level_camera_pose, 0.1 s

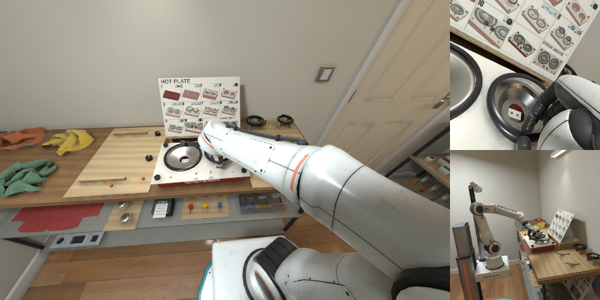R -16 528 452, 0 100 0, 20 0 98, 0, tips 24 52 154, 26 78 156, 10 64 89, -14 60 80, -31 59 72. Base. Head -5 45. Camera 621, 0 71 71, 100 0 0
R496632363500600500520500598000t500500500i500500500m500500500r500500500l500500500 B500500500 E500500

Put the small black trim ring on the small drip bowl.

R496633363494600499524502597000t501508497i501494497r499500500l501500501 E500499
